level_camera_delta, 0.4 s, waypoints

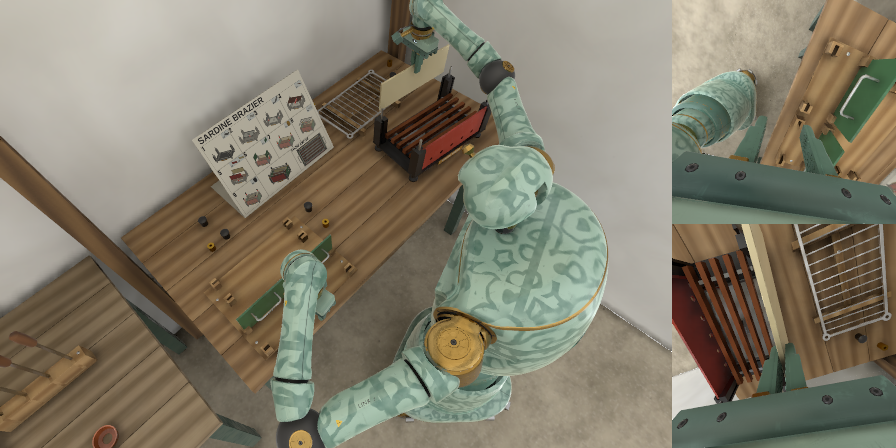R 229 858 1117, 0 100 0, -62 0 79, 6. L -88 923 327, 1 100 0, -81 0 59, 44. Base. Camera 1912, -3 85 52, 100 4 0

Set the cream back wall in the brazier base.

R506499491500500500494 L500500499500500500500 B500500500
